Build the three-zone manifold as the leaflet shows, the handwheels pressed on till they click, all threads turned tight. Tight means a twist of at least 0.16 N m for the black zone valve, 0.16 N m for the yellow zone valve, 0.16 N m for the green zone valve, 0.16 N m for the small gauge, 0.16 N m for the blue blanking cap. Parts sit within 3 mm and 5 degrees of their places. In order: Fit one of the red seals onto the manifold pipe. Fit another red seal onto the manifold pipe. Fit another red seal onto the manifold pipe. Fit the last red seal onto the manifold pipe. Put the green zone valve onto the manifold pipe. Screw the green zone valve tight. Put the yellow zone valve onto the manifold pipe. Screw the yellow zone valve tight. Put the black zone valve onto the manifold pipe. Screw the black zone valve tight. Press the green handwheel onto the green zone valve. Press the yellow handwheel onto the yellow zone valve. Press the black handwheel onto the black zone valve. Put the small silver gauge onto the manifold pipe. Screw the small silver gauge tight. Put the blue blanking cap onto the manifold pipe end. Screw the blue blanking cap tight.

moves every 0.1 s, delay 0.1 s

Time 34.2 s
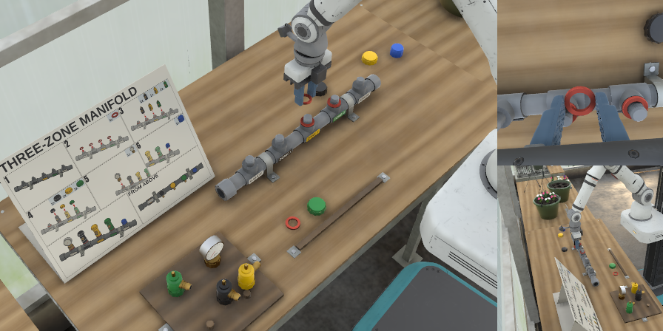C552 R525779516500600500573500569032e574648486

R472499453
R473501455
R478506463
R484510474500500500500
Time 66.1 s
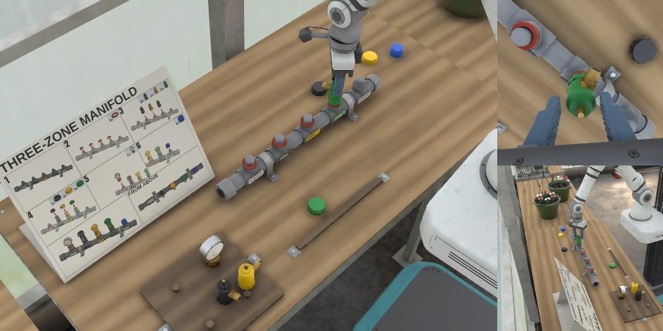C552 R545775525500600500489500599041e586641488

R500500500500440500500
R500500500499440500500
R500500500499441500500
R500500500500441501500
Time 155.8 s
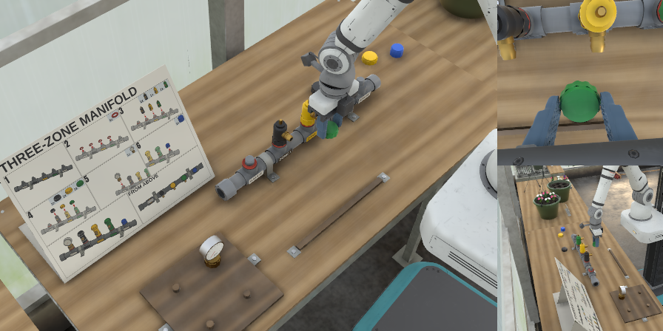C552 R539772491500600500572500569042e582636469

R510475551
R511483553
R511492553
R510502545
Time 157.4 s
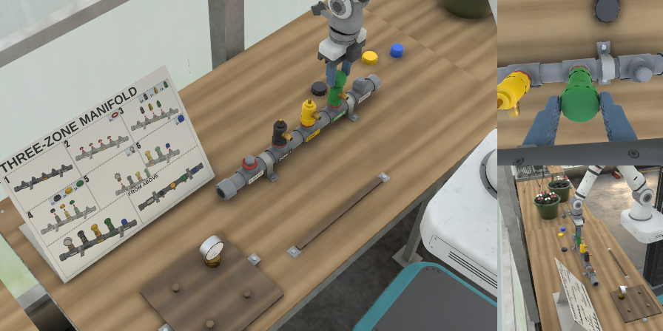C552 R545768525501600500572499569042e589638485

hold
hold
hold
R500503500
R500507499
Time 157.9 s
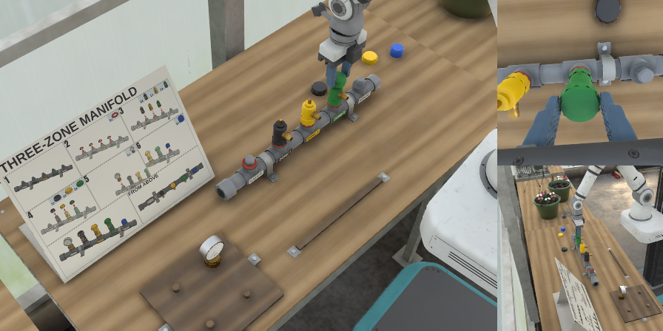C552 R545769525500600500572500569042e588638485

R500510499
R500510499
R500514499
R500515499
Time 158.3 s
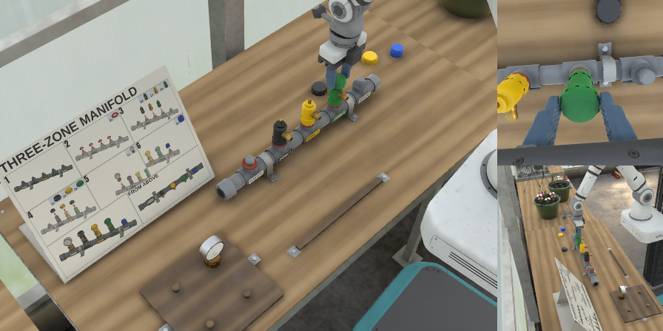C552 R545770525499600501572500569042e588639486

R500513499
hold
hold
R500507499
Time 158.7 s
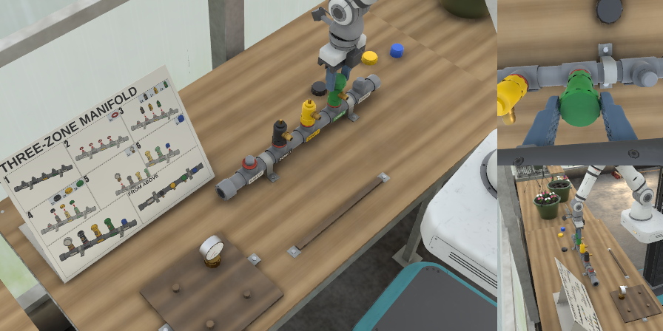C552 R545772525499600501572500570042e587640487

R500504499
R500501499
R500498499
hold
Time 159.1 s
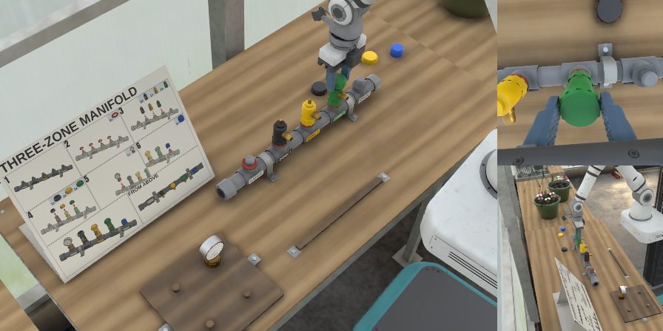C552 R545772525500600501572500569042e587640487

hold
R500498499499500499518
hold
hold
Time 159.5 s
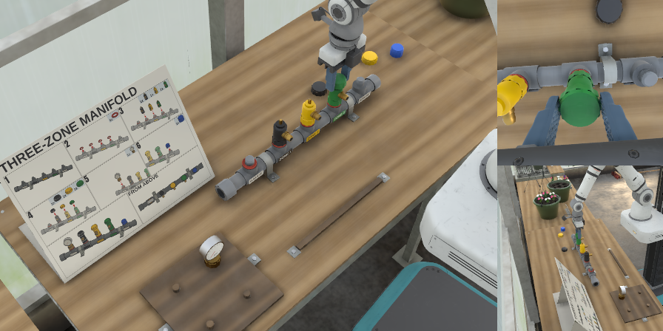C552 R545772525500600500572500569044e587640487

R500499500
hold
hold
R500487501
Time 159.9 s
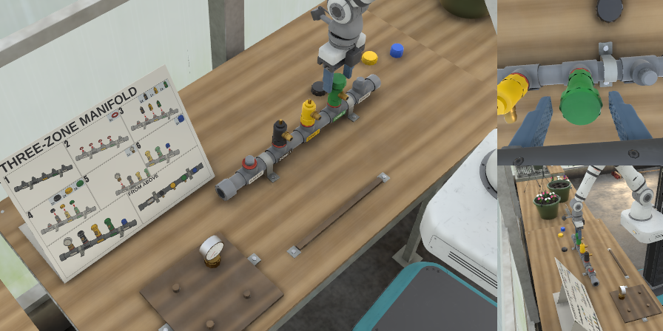C552 R545772525500600500572500569060e587640487

R502475504
R510473518
R519483533
R523498544
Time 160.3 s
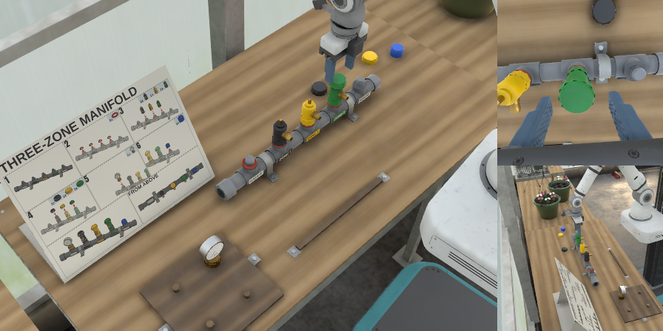C552 R546765526500600500572500570060e591636485

R524511546
R524521544
R523527543
R522531541
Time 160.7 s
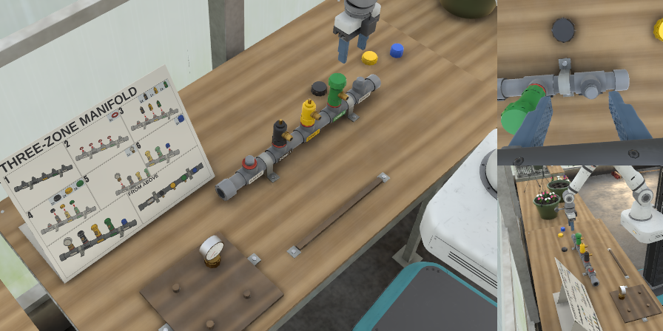C552 R556767546500600500572500569060e595641495

R521532539
R521532539
R521532539
R521533540
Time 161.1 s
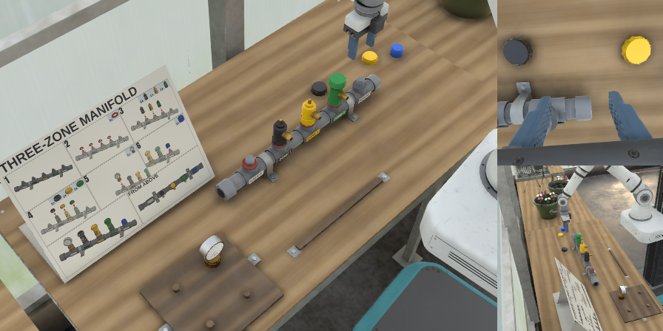C552 R565780563501600499572500569060e595652510

R521532538
R518527532501501501500
R514520525
R508511514
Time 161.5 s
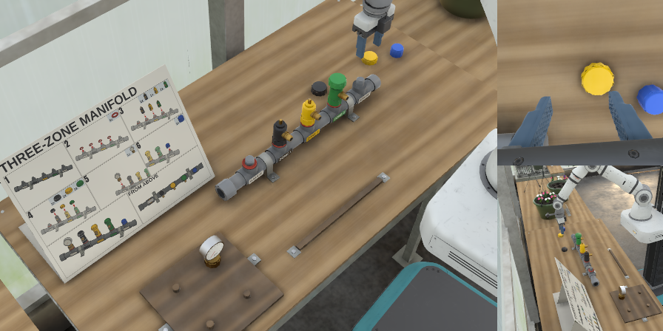C552 R573793578500600500572500569060e598665522

hold
hold
hold
hold
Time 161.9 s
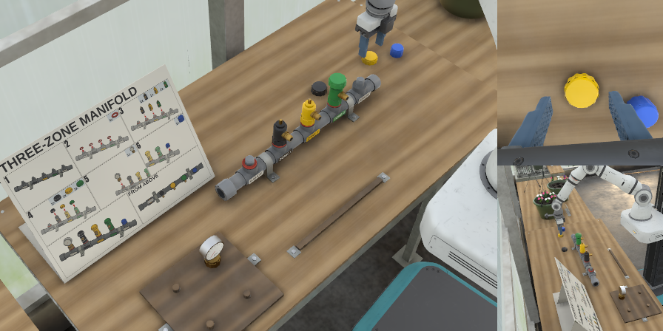C552 R575795582500600500573500569060e599668525

R501510500
R502519500
R502522500
R501517501
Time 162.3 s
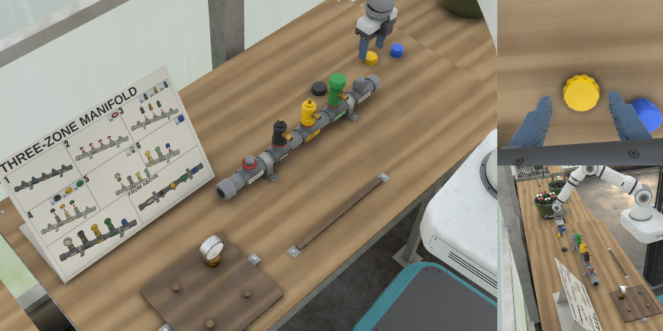C552 R575799582500600500573500569060e599670526

R500509500
hold
hold
hold
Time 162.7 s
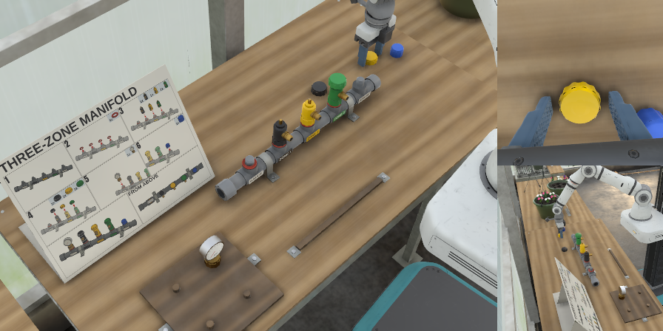C552 R575804582500600500573500569060e598674528

R500500500500500500472
hold
hold
hold
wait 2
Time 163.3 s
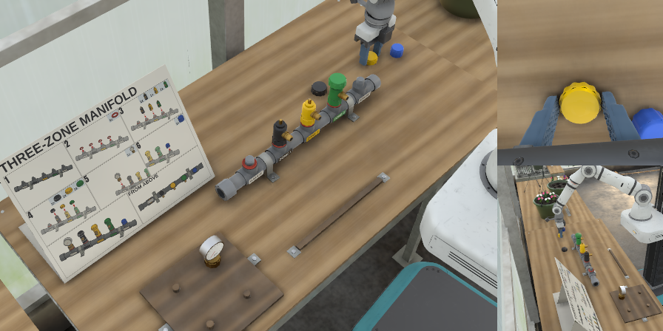C552 R575804582500600500573500569044e598674528

hold
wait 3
R499487498
R496473494
R489462484
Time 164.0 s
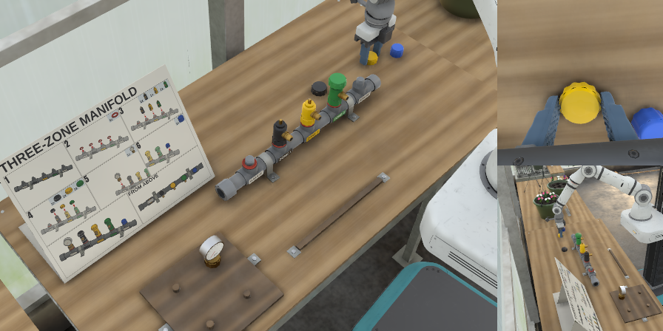C552 R575803582500600500573500569043e598672527

R483461473
R477463466
R475466463
R474468461
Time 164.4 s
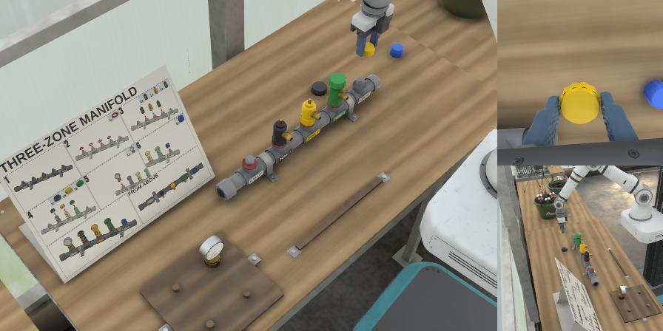C552 R570789574500600501573500569043e597659517

R474469461
R474469461
R474469461
R474469461
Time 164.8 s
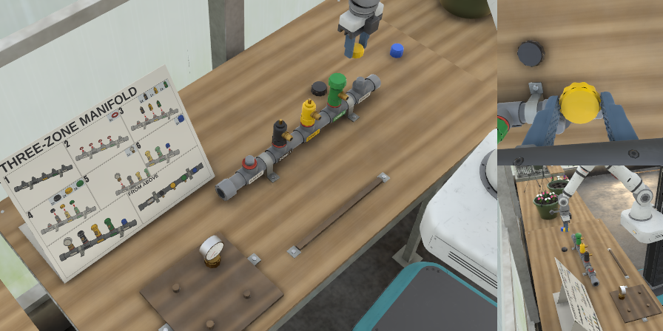C552 R558774556500600501573500569043e594647503

R474470461
R473478459
R471486457
R469494455
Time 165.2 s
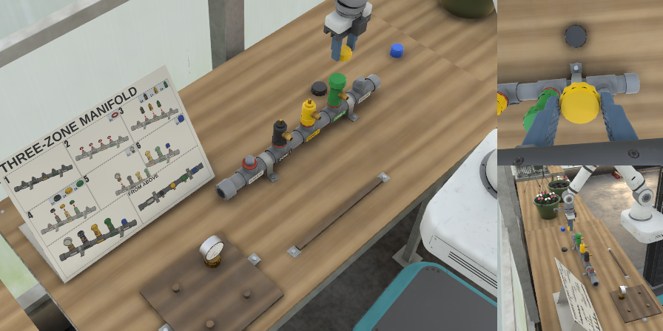C552 R549763542500600501573500569043e592639490

R469498454
R469502453
R470504455
R476510464
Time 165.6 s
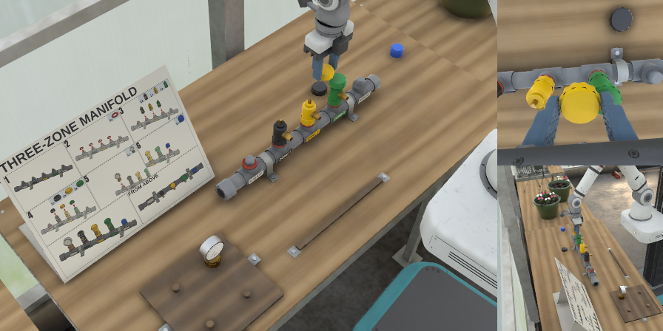C552 R537761522500600501573500569043e587637480

R484514476
R492511488
R497504496
R500500500500500500500
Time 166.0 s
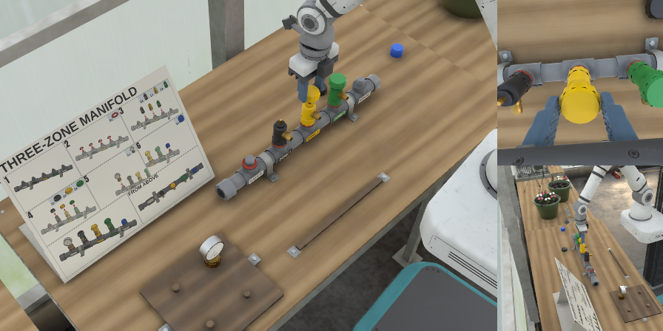C552 R528766509500600500573500569043e581638476

hold
hold
R501502500
R501504500
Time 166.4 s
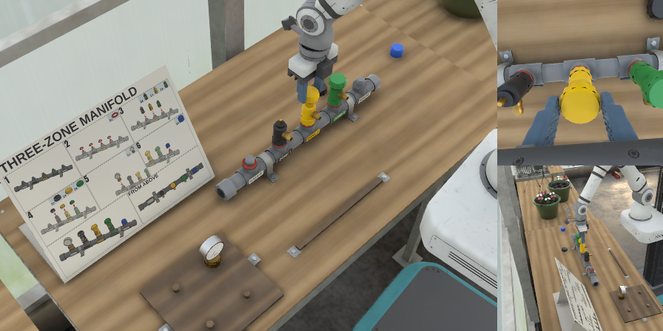C552 R528766509500600500573500569043e581638476

R501505500
R500505500
R500505500
R500505500
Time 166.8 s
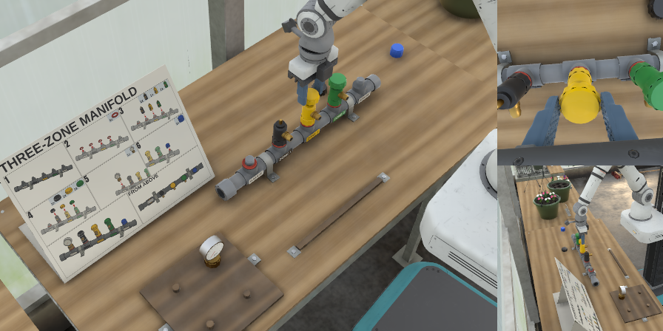C552 R528768509500600500573500569043e580639477

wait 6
R500499501
hold
hold
R500503501
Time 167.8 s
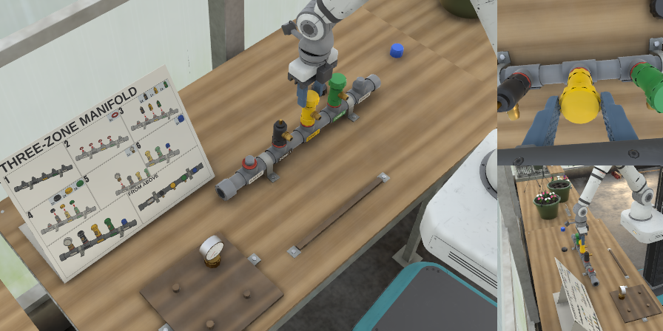C552 R528769509500600500573500569043e580640478

R500507501
R500510501
R500510501
R500513501
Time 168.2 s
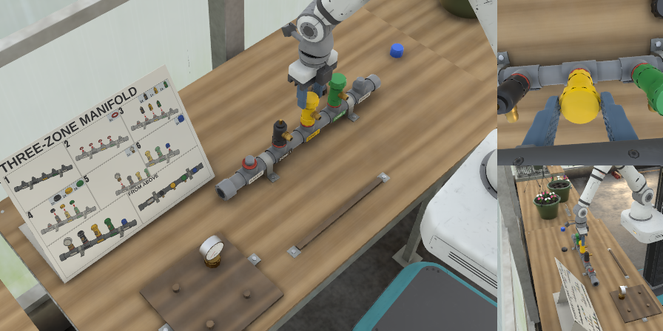C552 R528770509500600500573500569043e579641478

R500516501
R500514502500500499500
hold
R501509501
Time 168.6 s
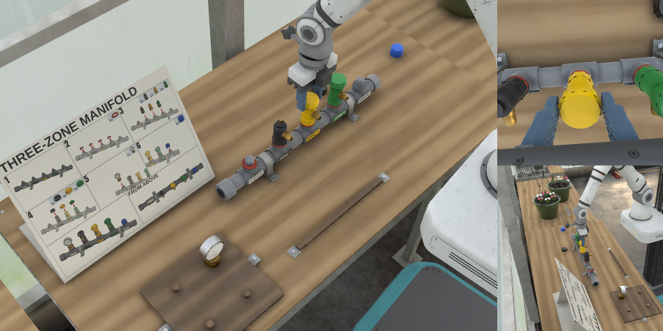C552 R528772509500600500572500569044e578642479

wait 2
R501506501
R501503501
R501500501
R501498501
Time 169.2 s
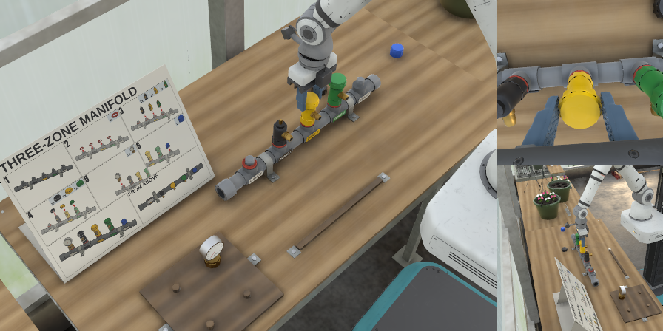C552 R528772509500600500572500569043e578642479

R501497501
hold
hold
R501497501500500499517
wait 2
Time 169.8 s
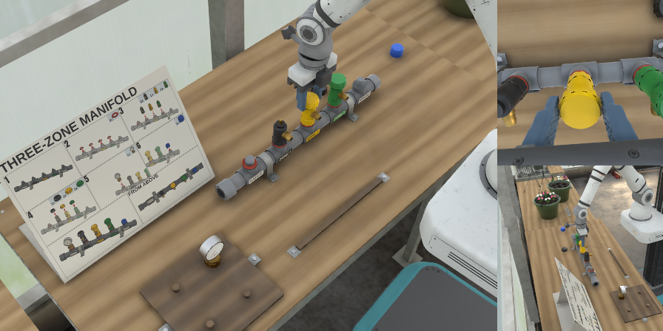C552 R528772509500600500572500569043e578642478

hold
R500500500500500500500
hold
hold
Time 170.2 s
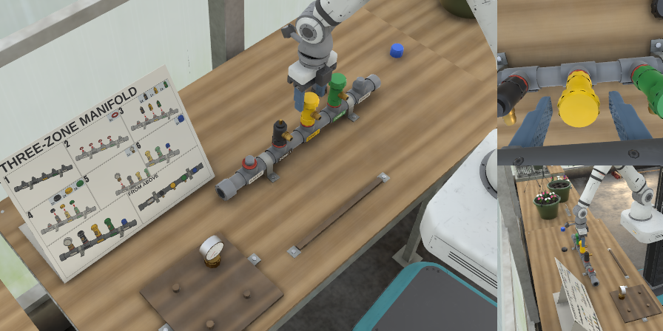C552 R528772509500600500572500569060e578641478

hold
R500488500
R501477503500499500500
R505474517500495500500
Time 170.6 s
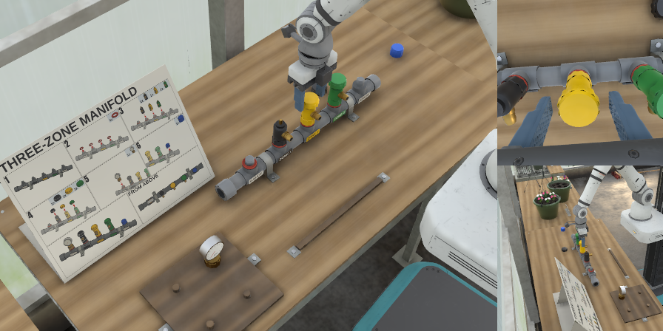C552 R528770509500600500572500569060e579641478

R509481533500490500500
R511497544500488500500
R512511546500487500500
R512525542500487500500
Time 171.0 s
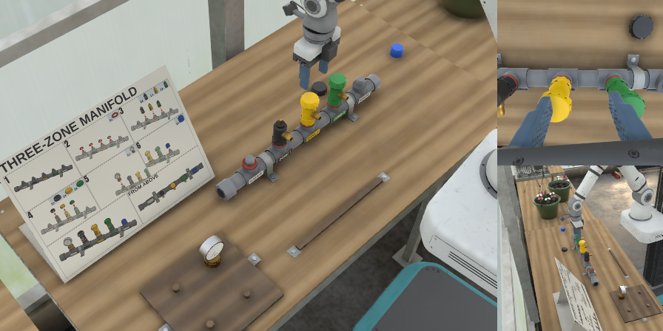C552 R531763521500600500564500577060e584639481

R510533538500487500500
R509538535500487500500
R508540533500487500500
R509541531501487500500
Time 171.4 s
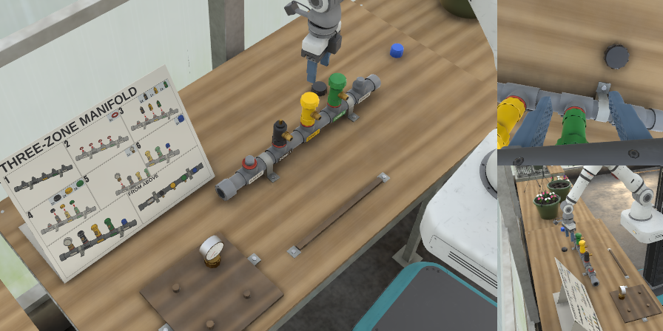C552 R535775537500600499548500588060e581648494

R508540529501488500500
R507535523501491500500
R505527517500494500500
R503515509500497500500
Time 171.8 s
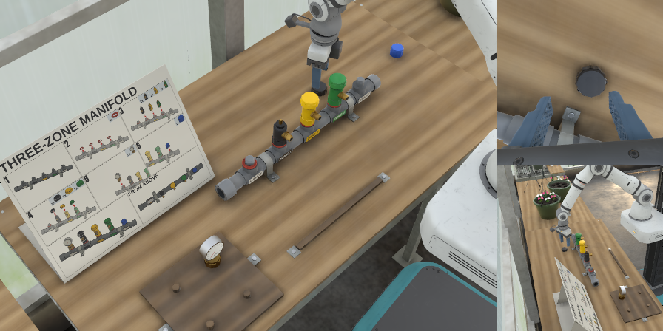C552 R538791549500600500533500594060e577661506

hold
hold
hold
hold
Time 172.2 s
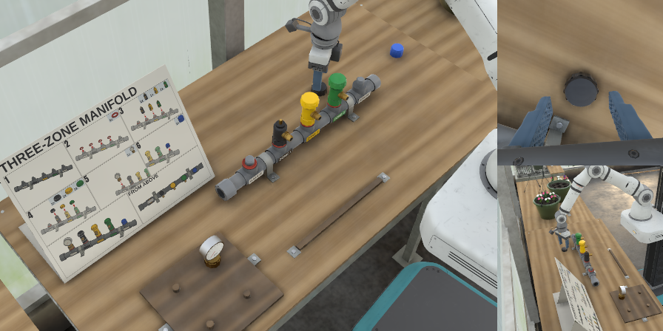C552 R538795551500600500531500595060e577664508

hold
R500510500
R501520501
R501524501
R500518501
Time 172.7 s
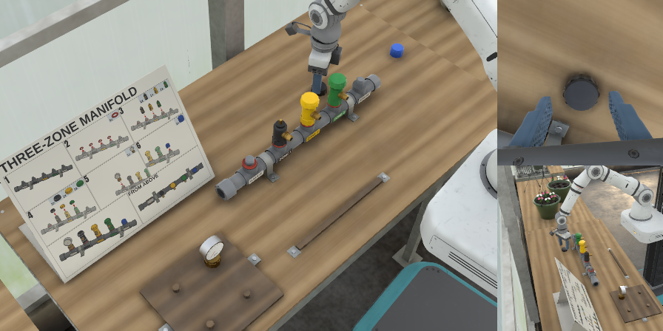C552 R538798551500600500531500595060e576667510

R500509500
hold
hold
hold
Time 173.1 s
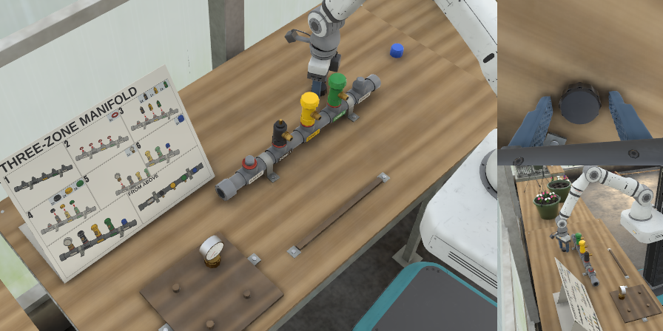C552 R538804552500600500531500595060e575670511

R500499500500500501472
hold
R500500500500500500500
hold
hold
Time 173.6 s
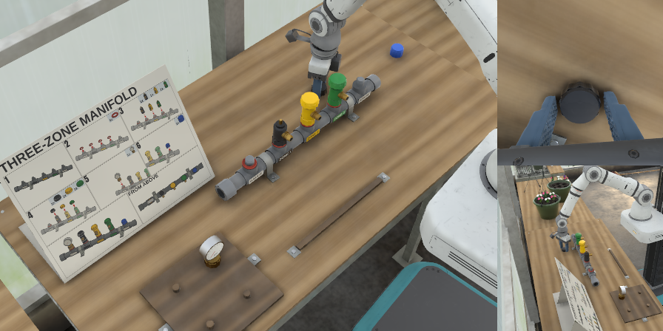C552 R538804552500600500531500595045e575670511

hold
hold
hold
R500487500500501500500
R499474498500503500500
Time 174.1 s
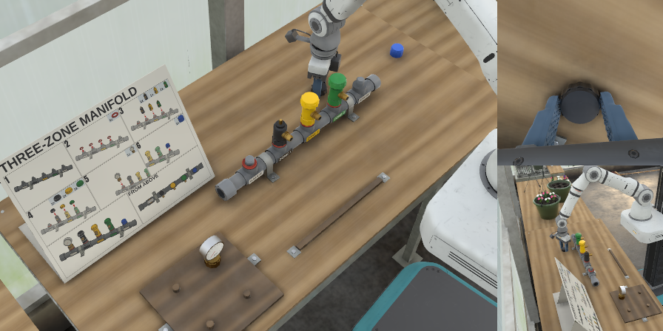C552 R538804552500600500531500595042e575670511

R495462490500505500500
R491459480500507500500
R486458472500509500500
R485459468500509500500
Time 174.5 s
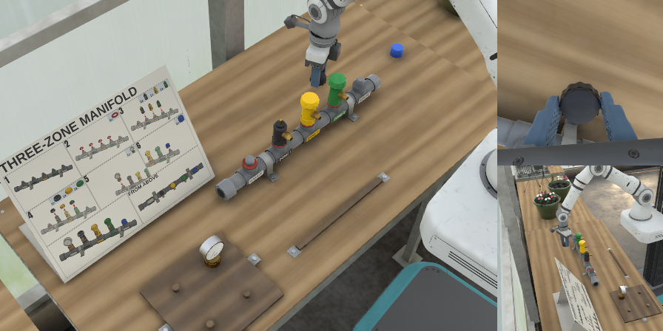C552 R536789546500600500538500592042e577660505

R484460467500509500500
R484460467500509500500
R484461467499509499500
R484463466499509499500
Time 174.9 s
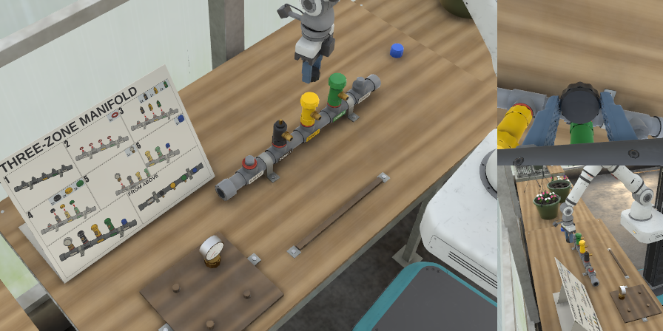C552 R529772533500600501550500586042e579648492

R482471463500509500500
R479481458500509500500
R477491454500508500500
R477498453500508500500
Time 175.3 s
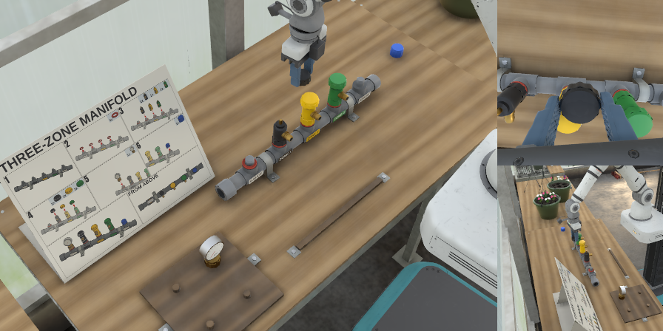C552 R522761516500600501561499579042e580641480

R477502452500509500500
R478504454499509500500
R482510463499507501500
R488514475500504501500
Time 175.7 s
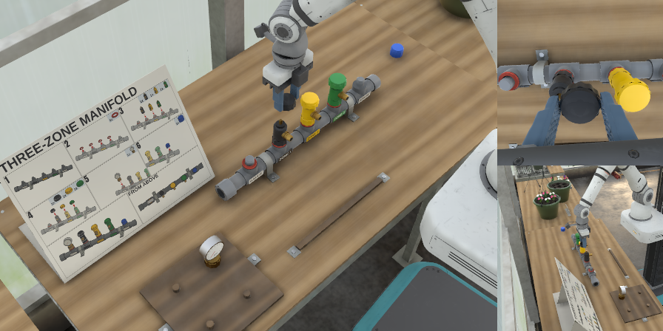C552 R513762497501600500570499571042e576640471

R494511488500502500500
R498504496
hold
hold
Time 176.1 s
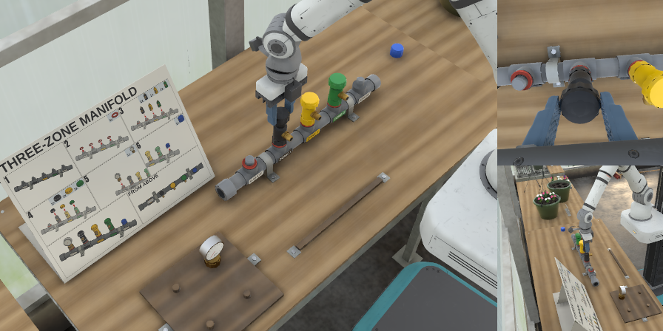C552 R510766492500600500572499569042e572642468

hold
R500501500
R500503501
R500505501
R500506500
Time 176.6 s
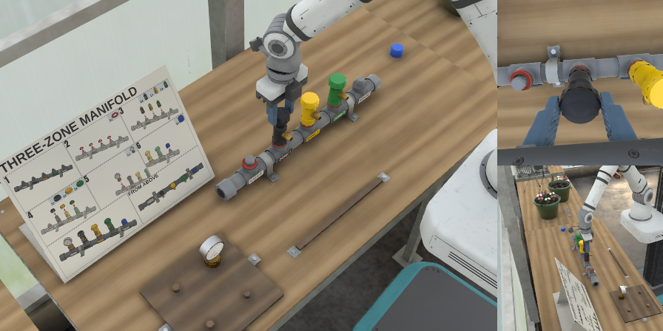C552 R510766492500600500572500569042e572642469

R500505499
R500504500
hold
R500501500
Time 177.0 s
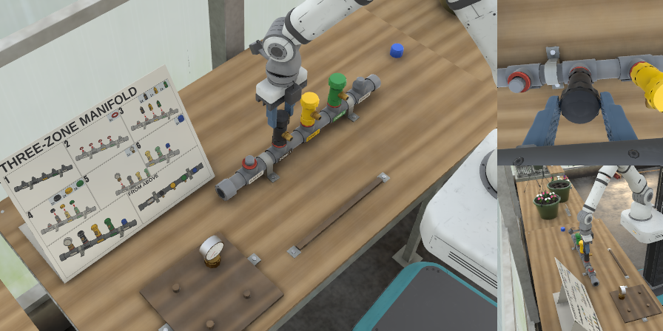C552 R510769492500600500572500569042e571643469

R500500500
hold
R500500500
R500503500
R500507500
R500509500
